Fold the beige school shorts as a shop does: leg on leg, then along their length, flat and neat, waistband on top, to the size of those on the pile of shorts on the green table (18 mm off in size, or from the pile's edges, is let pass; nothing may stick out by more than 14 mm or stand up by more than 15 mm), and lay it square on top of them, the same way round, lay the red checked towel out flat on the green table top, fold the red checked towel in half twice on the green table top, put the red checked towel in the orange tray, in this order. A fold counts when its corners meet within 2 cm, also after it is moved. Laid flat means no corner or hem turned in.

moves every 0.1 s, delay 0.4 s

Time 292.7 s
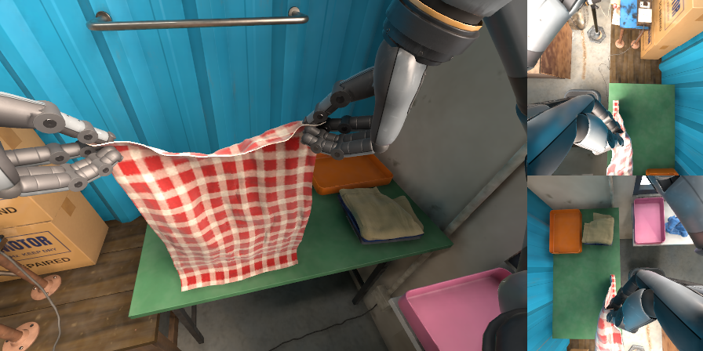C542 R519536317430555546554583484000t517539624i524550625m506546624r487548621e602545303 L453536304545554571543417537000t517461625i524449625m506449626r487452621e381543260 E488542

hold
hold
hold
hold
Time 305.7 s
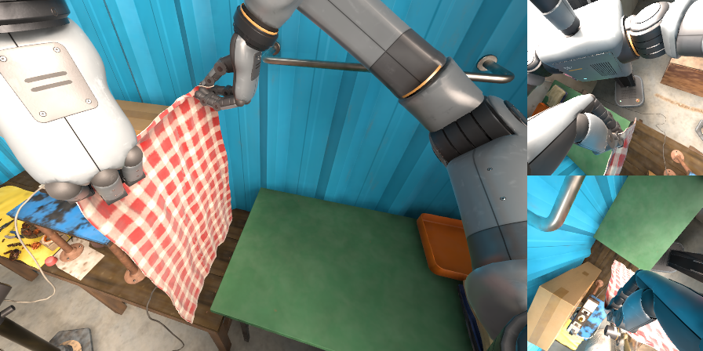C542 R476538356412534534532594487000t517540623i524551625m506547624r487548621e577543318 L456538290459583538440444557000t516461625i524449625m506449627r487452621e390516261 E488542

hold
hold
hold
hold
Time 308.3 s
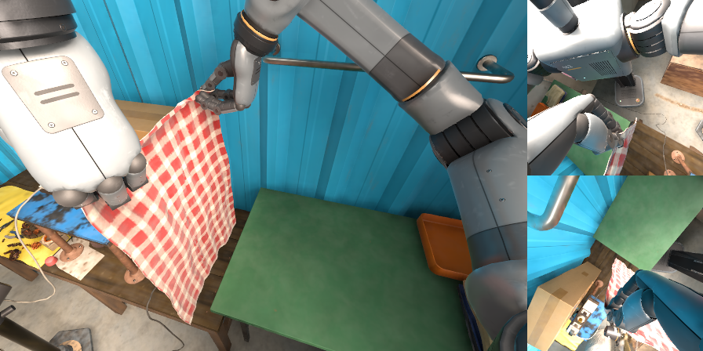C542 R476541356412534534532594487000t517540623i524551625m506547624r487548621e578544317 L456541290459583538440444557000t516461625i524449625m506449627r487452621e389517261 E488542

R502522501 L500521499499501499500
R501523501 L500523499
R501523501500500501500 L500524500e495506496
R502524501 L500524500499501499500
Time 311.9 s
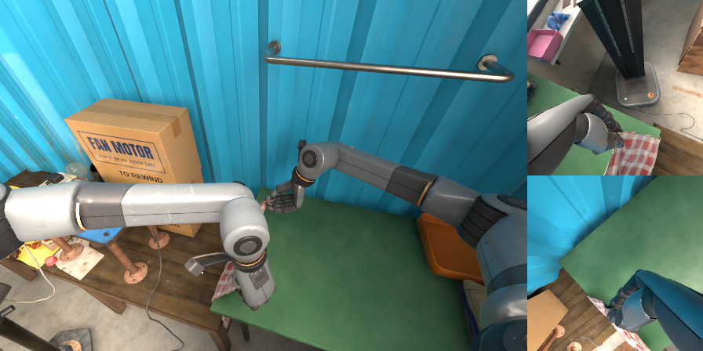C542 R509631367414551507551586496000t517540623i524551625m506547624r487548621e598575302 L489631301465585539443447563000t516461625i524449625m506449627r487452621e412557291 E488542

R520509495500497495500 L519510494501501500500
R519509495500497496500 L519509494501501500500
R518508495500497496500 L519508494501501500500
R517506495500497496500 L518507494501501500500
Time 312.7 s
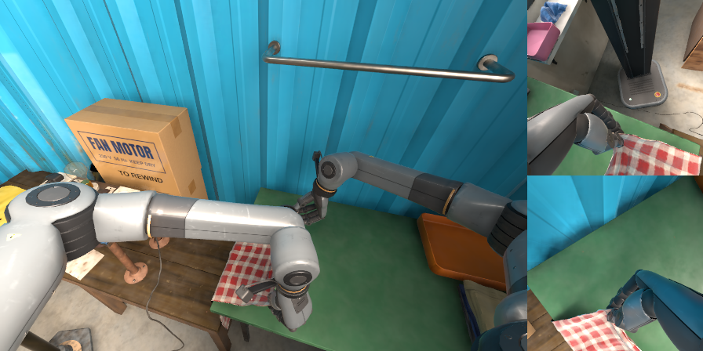C542 R527640362422562498562578502000t517540623i524550625m506547624r487548621e605572296 L507640296464583543447444564000t516461625i524449625m506449627r487452621e431564297 E488542

R512503497500498497500 L512504496
R506502498 L507502498501501500500
hold
R500500500
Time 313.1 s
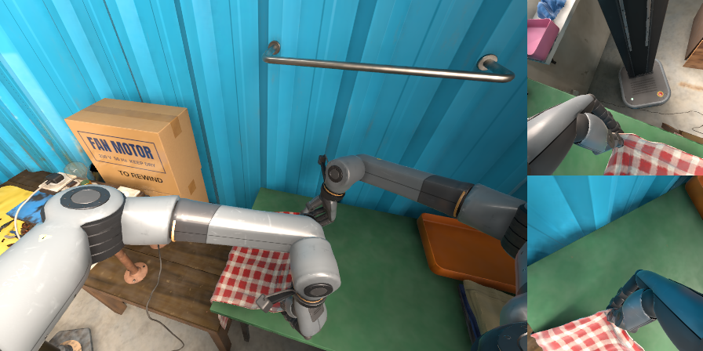C542 R534643360425566495566575504000t517540623i524550625m506547624r487548621e607571294 L514643293463582544448443564000t516461625i524449625m506449627r487452621e440566298 E488542

hold
hold
hold
hold
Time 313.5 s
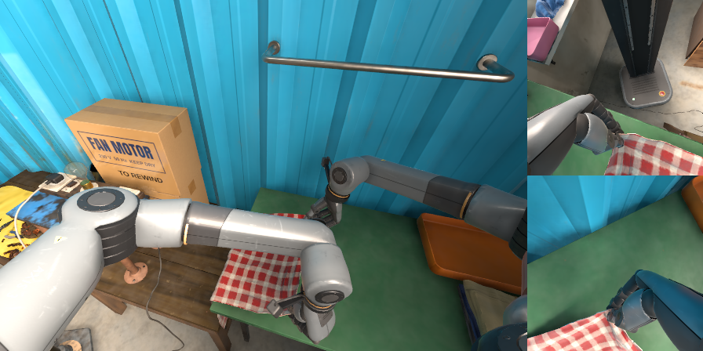C542 R537644359427568494568573505000t517540623i524550625m506547624r487548621e608570293 L518644293464582545449442564000t516461625i524449625m506449627r487452621e443567298 E488542

hold
hold
hold
hold
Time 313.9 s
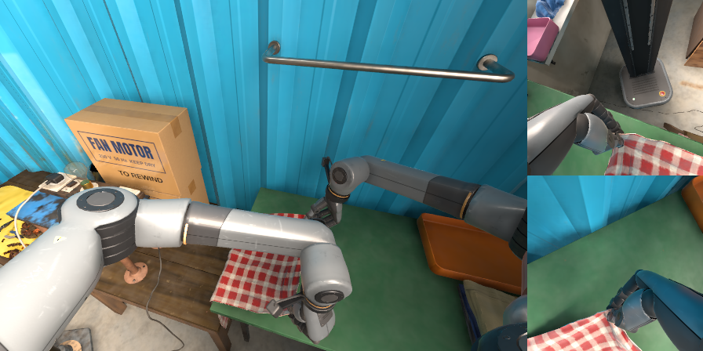C542 R538644359427568494568573505000t517540623i524550625m506547624r487548621e608570293 L518644293464582545449442564000t516461625i524449625m506449627r487452621e443567298 E488542

hold
R499500500 B500500499
B500500498
R499500500 B500500497
R498499500500499500500 L499500500500499500500 B500500495
R497499501 L498500500 B500500493
R496500501500499500500 L498500500 B500500492
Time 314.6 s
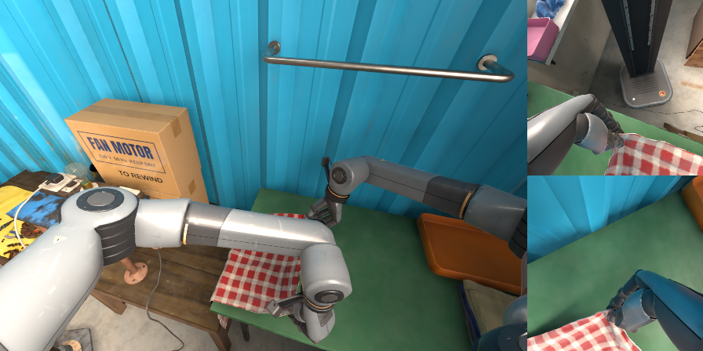C542 R537644359427568494568573505000t517540623i524550625m506547624r487548621e608570293 L518644293464582545449442564000t516461625i524449625m506449627r487452621e443567298 E488542

R495500501 L497500500500499500500 B500500491
R493500502500499500500 L496500501500498500500 B500500490
R491500502500498500500 L495500501500498500500 B500500488
R490500502500498500500 L495499500500498500500 B500500487
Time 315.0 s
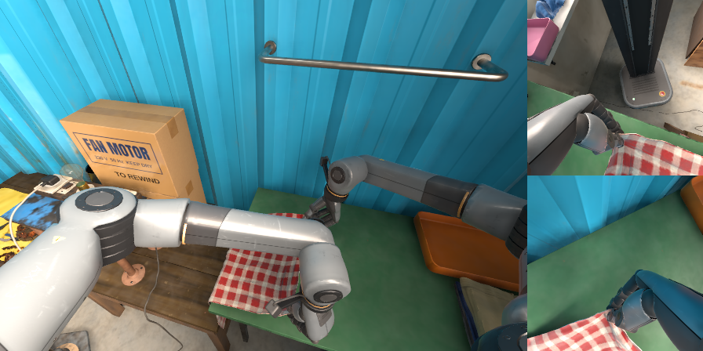C542 R536644359427568493568573506000t517540623i524550625m506547624r487548621e607570294 L517644293464582545448442563000t516461625i524449625m506449627r487452621e442567298 E488542

R489500502500498500500 L494499500500498500500 B500500486
R487499502500497500500 L494500501500498500500 B500500485
R486499503501497499500 L493500501500497500500 B500500484
R485500503500497499500 L492500501499497500500 B500500482
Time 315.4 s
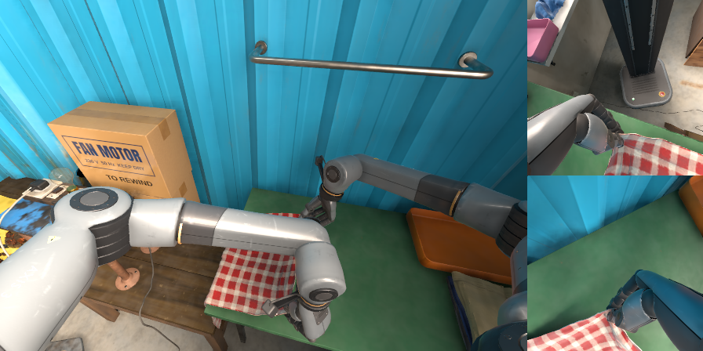C542 R533644360427568492568573507000t517540623i524550625m506547624r487548621e605571296 L515644293463582544447442562000t516460625i524449625m506449627r487452621e441567298 E488542

R484500502500497500500 L491500501500497500500 B500500481
R482500502500497500500 L491500501500496500500 B500500481
R481500503500496500500 L491500501500496500500 B500500480
R480499503500496500500 L490500501500496500500 B500500479
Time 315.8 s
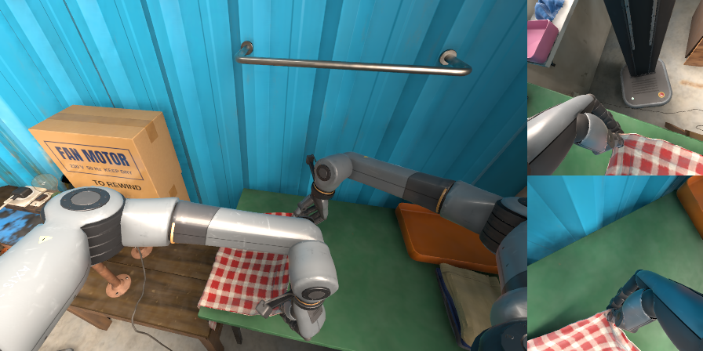C542 R527644361428568489568573510000t517540623i524550625m506547624r487548621e602573299 L512644293461582542444442560000t516460625i524449625m506449627r487452621e438567297 E488542

R480500502500496500500 L489500501500496500500 B500500478
R479499502501496500500 L489500501500496500500 B500500478
R478500502501496500500 L488500500500496500500 B500500477
R477499501500496500500 L488500500500496500500 B500500477
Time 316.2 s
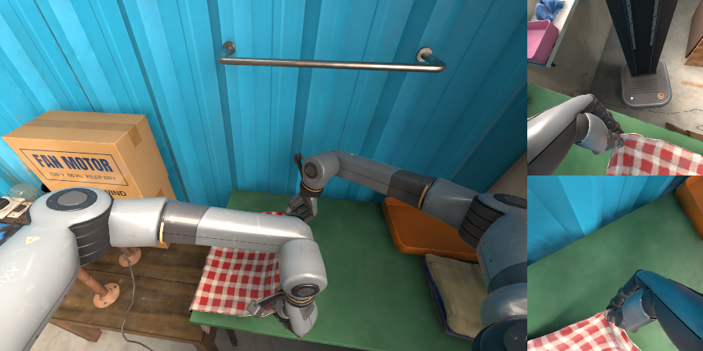C542 R519644362428568485567573514000t517540623i524550625m506547624r487548621e596575303 L508644294459582540441443557000t516460625i524449625m506449627r487452621e433566297 E488542

R477500500500495500500 L488500500500495500500 B500500477
R476500500500495500500 L488500499500495501500 B500500476
R477500500500496500500 L488500499500496501500 B500500475
R477499500501496500500 L488500499500495500500 B500500475
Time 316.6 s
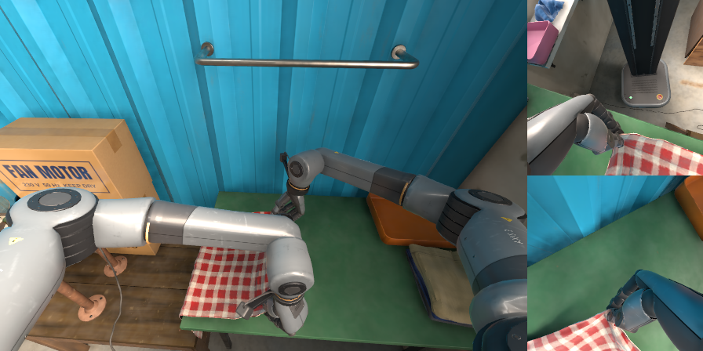C542 R510644363429568480566573518000t517540623i524550625m506547624r487548621e590576307 L503644294456582537437443553000t516460625i524449625m506449627r487452621e428566296 E488542

R476500499501495500500 L487499499500495500500 B500500476
R474500499500495500500 L487499499500495500500e488494497 B500500476
R474499498500495500500 L487500499500495500500 B500500476
R475499498500495500500 L487500499499495500500 B500500476
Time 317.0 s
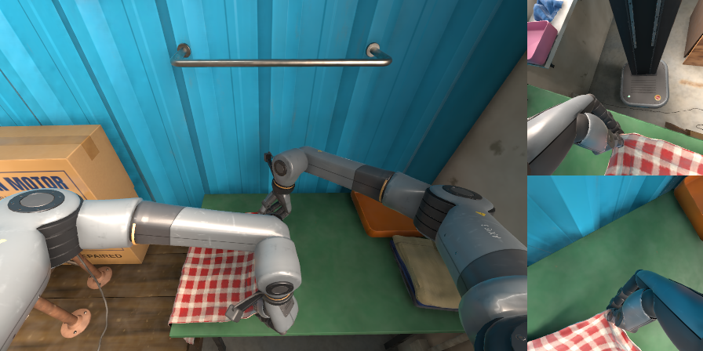C542 R499644363431568475564573523000t517540623i524550625m506547624r487548621e582578311 L498644293453582534434442548000t516460625i524449625m506449627r487452621e424565294 E488542

R476500498500495500500 L488500498499495500500 B500500477
R476500497500495500500 L488500498500495500500 B500500477
R477500496501496500500 L488500497500496500500 B500500477
R477500496501496500500 L488500497500496500500 B500500477
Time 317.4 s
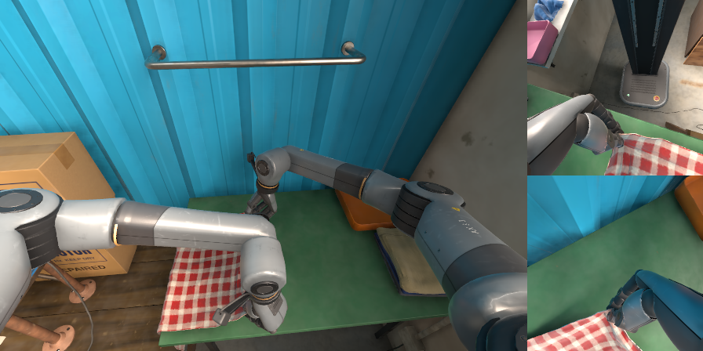C542 R488644362433568470562573528000t517540623i524550625m506547624r487548621e573578314 L492644293451582530431442543000t516460625i524449625m506449627r487452621e418563293 E488542

R478499496500496500500 L488500498500495500500 B500500478
R478499495500496500500 L489500497500495500500 B500500480
R478499495500495500500 L489500497500496500500 B500500481
R478500495500495500500 L489500497500496500500 B500500481
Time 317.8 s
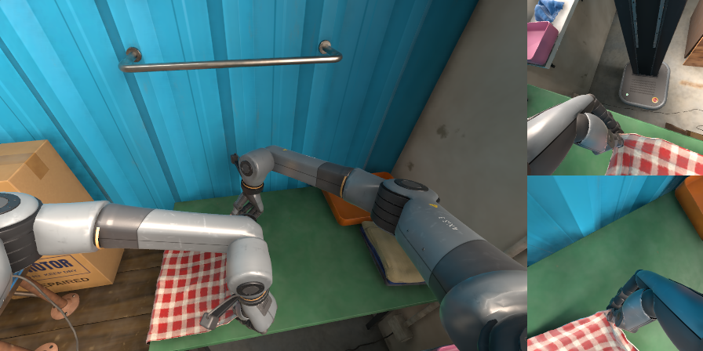C542 R478644361435568466560573532000t517540623i524550625m506547624r487548621e564579316 L486644292449582527428443538000t516460625i524449625m506449627r487452621e413563291 E488542

R480500495500496500500 L490500497500496500500 B500500481
R482500496501497500500 L490499497500496500500 B500500482
R483500495501497500500 L491499497500496500500 B500500484
R483499495500497500500 L491500497500497501500 B500500486
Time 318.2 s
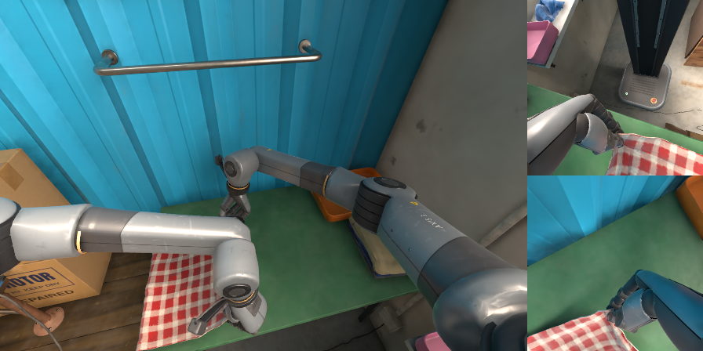C542 R468644358438568461557573536000t517540623i524550625m506547624r487548621e555579317 L481644291448582523425443533000t516460625i524449625m506449627r487452621e408562288 E488542

R483499495500497500500 L492500497500497501500 B500500487
R485500495500497500500 L492500497500497500500 B500500487
R487500496500497500500 L493500497500497500500 B500500488
R488499496500497500500 L494500497500497500500 B500500490
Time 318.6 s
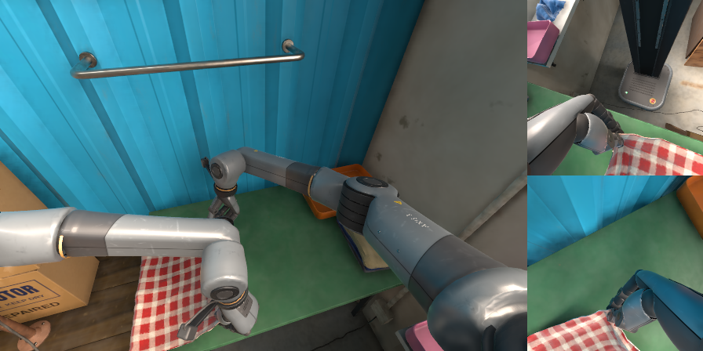C542 R460644356440568458555573540000t517540623i524550625m506547624r487548621e547578317 L477644289446582520423443528000t516460625i524449625m506449627r487452621e404561286 E488542

R489500496 L495500497500498500500 B500500492
R490500496501498500500 L495500498500498500500 B500500493
R492500497501498500500 L496500499 B500500494
R493500497 L497500499500499500500 B500500496
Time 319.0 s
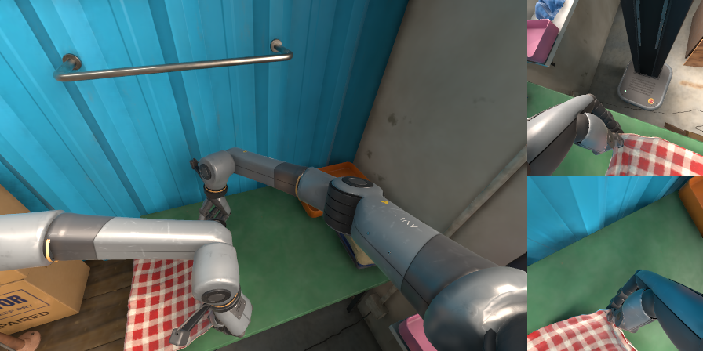C542 R453644354442568455553573542000t517540623i524550625m506547624r487548621e541578316 L474644288445582518422442525000t516460625i524449625m506449627r487452621e401560284 E488542

R495500498500499500500 L498500498500499500500 B500500497
R496499498 L498500498500499500500
R497499498500499500500 L498500499500499500500
R497500498 L498500499
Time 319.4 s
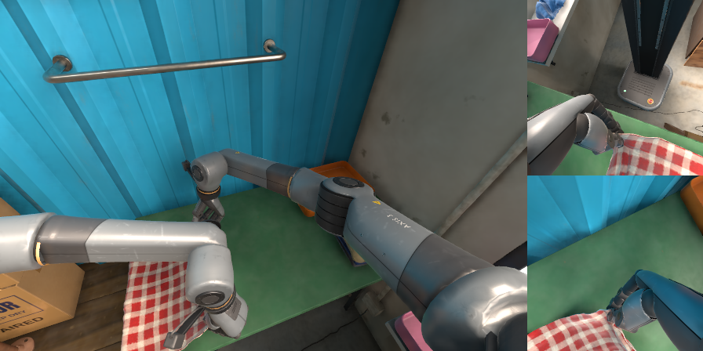C542 R449644353444568454552573544000t517540623i524550625m506547624r487548621e537577316 L472644287445582516422442523000t516461625i524449625m506449627r487452621e399560282 E488542

hold
R499500500
hold
hold
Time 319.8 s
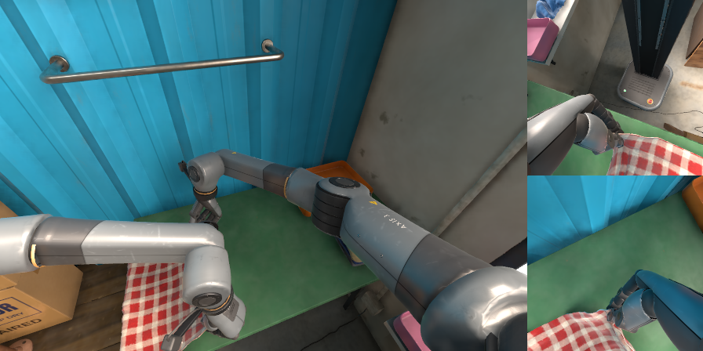C542 R448644352444568453552573545000t517540623i524550625m506547624r487548621e535577315 L471644286444582515421442522000t516461625i524449625m506449627r487452621e398560282 E488542

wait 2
R505502502501499499500 L505502501
R511504504 L511503503
R515505505501499498500 L515504505500501499500
R517505505502498498500 L517505506
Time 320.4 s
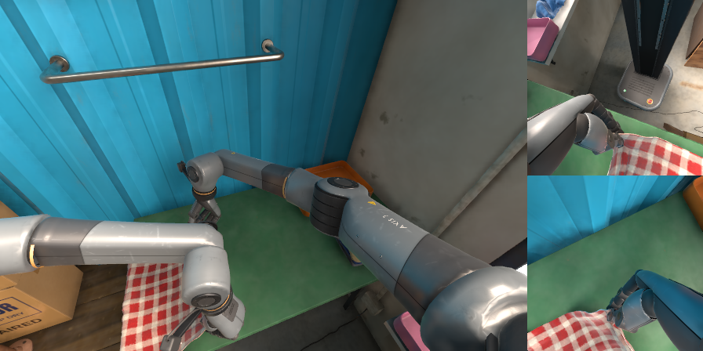C542 R447644352444568453552573545000t517540623i524550625m506547624r487548621e535577315 L470644286444582515421442522000t516461625i524449625m506449627r487452621e398560282 E488542

R519505506502498498500 L519506506
R520506506502498497500 L520506506500501499500
R521506507503498497500 L522506506
R522506507503498497500 L523506507500501499500
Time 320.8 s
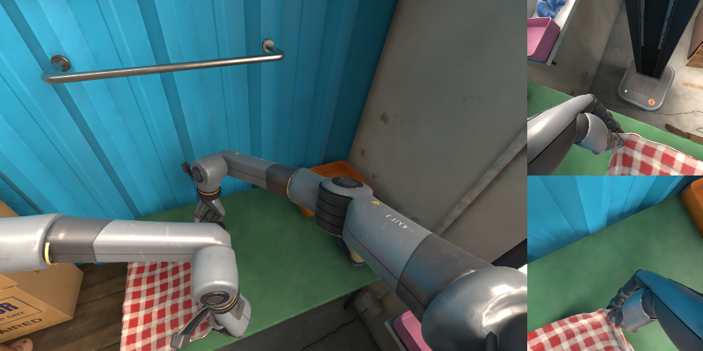C542 R451646353446570453552572546000t517540623i524550625m506547624r487548621e537577316 L474645288445582516421443522000t516461625i524449625m506449627r487452621e401562284 E488542

R523506508502498497500 L523506507
R524506509502498497500 L524506508500501499500
R524506508503497497500 L525506508500501498500
R525506508503497497500 L525506508
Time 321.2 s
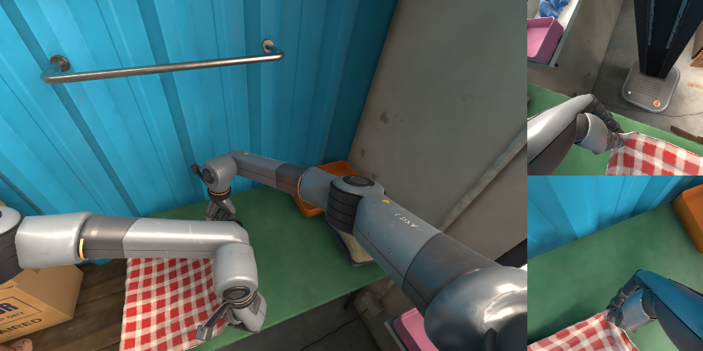C542 R460648356450573454553568550000t517540623i524550625m506547624r487548621e543577317 L483648291446582516421443523000t516461625i524449625m506449627r487452621e409566288 E488542

R525505509503497497500 L525506509500501498500
R525505509503497497500 L526505509499501498500
R525505509503497497500 L526504509499501498500
R526505509503497497500 L526504509500501497500
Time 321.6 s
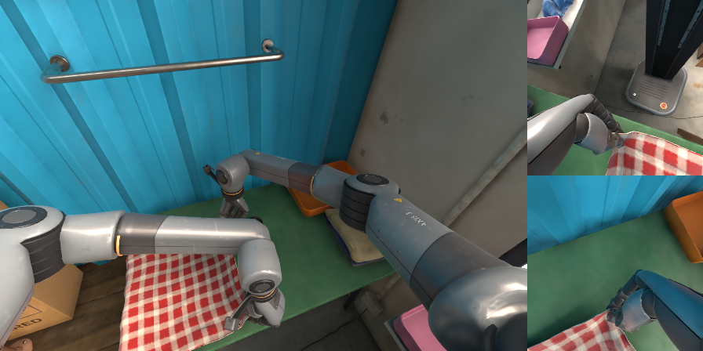C542 R470651360455577455554563555000t517540623i524550625m506547624r487548621e550577317 L494651294447583516420445524000t516461625i524449625m506449627r487452621e419570292 E488542

R525504509503497497500 L525504509500501497500
R524504509503497497500 L524504509499501497500
R523503508503498498500 L524504508
R523503508503498498500 L523504508500501498500
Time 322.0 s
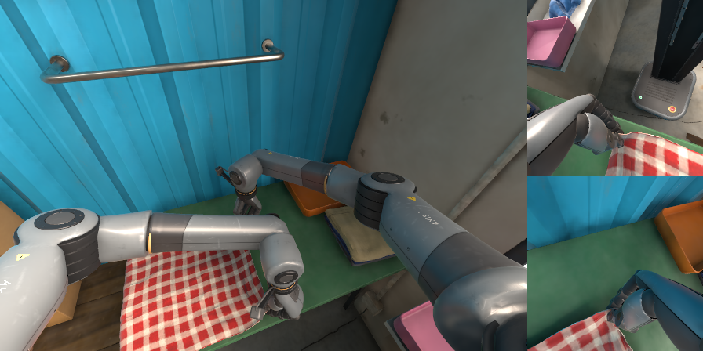C542 R482654364460581457555558560000t517540623i524550625m506547624r487548621e556576318 L505654298449585516419447526000t516461625i524450625m506449627r487452621e429574294 E488542

R522503508502497498500 L522503508500501497500
R520503507502497498500 L521503507500501497500
R519503506502498498500 L519502506500501498500
R517502506502498498500 L517501506499500498500
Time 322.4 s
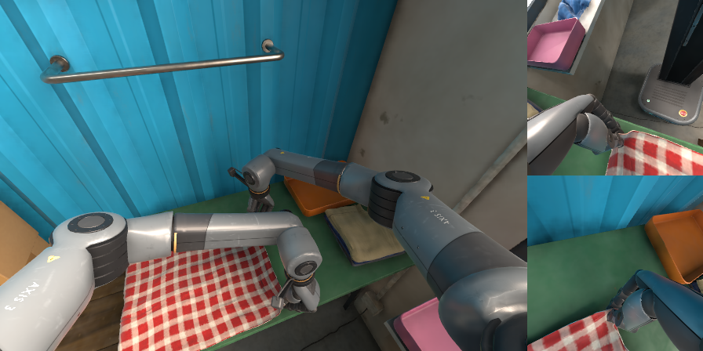C542 R493656368465585459554553565000t517540623i524550625m506547624r487548621e563575317 L516656302452587515418450528000t516461625i524450625m506449627r487452621e438577294 E488542

R515501506502498498500 L515501505
R512501504 L512502504500501498500
R507500502501499499500 L507501503
hold
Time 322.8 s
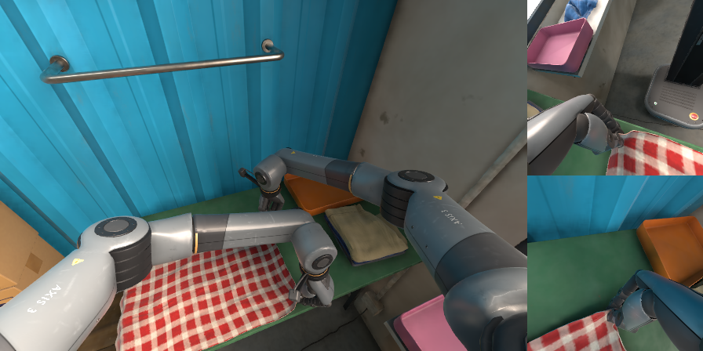C542 R502657371470587461553550569000t516540623i524550625m506547624r487548621e568574317 L526657305455588516417453529000t516461625i524450625m506449627r487452621e446579294 E488542

hold
hold
R500500500
hold
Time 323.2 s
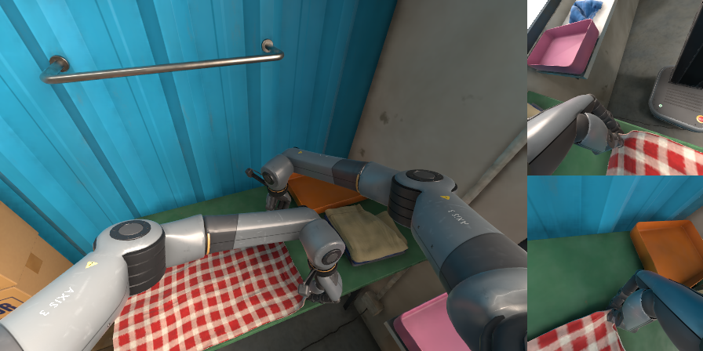C542 R508658373472588462553547571000t517540623i524550625m506547624r487548621e570574316 L531658307457589515416455530000t516461625i524450625m506449627r487452621e450580293 E488542

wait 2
E514511
E539532
E565552
E575560
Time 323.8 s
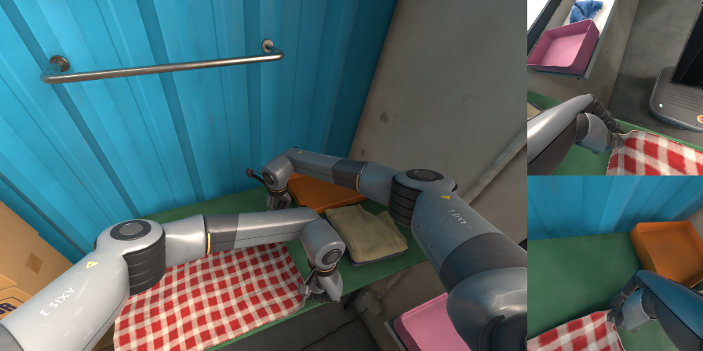C542 R508658373472588462553547571000t517540623i524550625m506547624r487548621e570574316 L531658308458589515416455530000t516461625i524450625m506449627r487452621e450580293 E488542

E562549
hold
hold
hold
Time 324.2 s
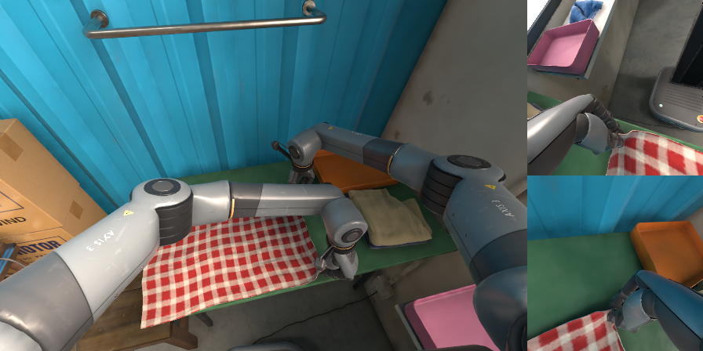C551 R533655371466588468564547561000t517540623i524550625m506547624r487548621e585571304 L544655303461589523422455544000t516461625i524450625m506449627r487452621e463577303 E498550

hold
hold
hold
hold
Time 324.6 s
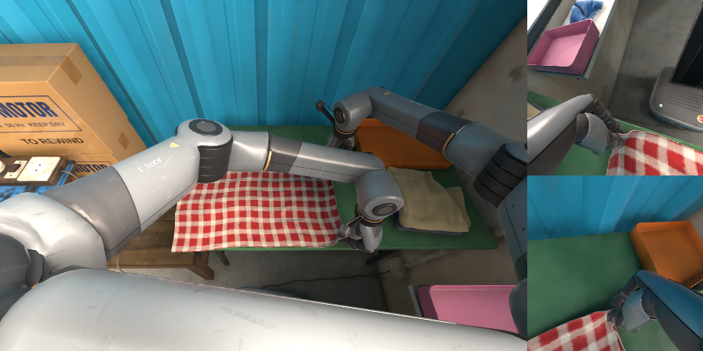C558 R556652366461588474574547549000t517540623i524550625m506547624r487548621e596568291 L556652297465589529431455557000t516461625i524450625m506449627r487452621e475575310 E508558

R503500501 L503500500500500501500
R506501502500500501500 L506501501501500501500
R509501502 L508501502501500501500
R511501502 L508501503501500501500
R511501503499499501500 L509501503501500501500
R512502503 L509502502501500501500
